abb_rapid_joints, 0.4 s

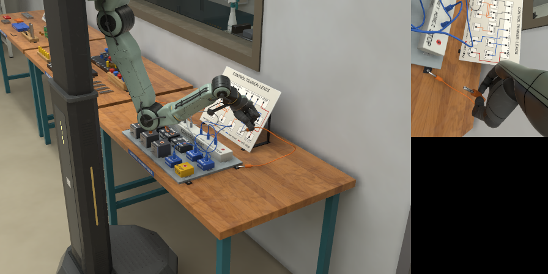R joints 52 14 112 35 -95 -103, 501 -364 192, 38 -52 -77, 66 73 -17, 1, tips 21 41 128, 25 68 131, 8 54 76, -13 52 68. Torso joints 651. Base. Camera -679 -1841 1078, 48 76 -44, 85 -53 1
MoveAbsJ [52.3,14.1,111.9,35.0,-95.2,-103.3], vmax, fine, tool0;
g_MoveTo 1.1;
Set_thumb [21.4,40.8,128.3];
Set_index [24.5,67.7,130.5];
Set_middle [8.4,54.2,76.3];
Set_ring [-13.4,52.0,67.6];
Set_torso [651.2];
Set_base [0.0,0.0,0.0];

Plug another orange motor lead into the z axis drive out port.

MoveAbsJ [47.8,13.3,123.3,26.7,-94.3,-83.1], vmax, fine, tool0;
g_MoveTo 0.0;
Set_thumb [23.0,51.3,123.9];
Set_index [25.9,57.3,125.2];
Set_ring [-13.4,52.1,67.7];
Set_base [0.1,0.0,0.0];
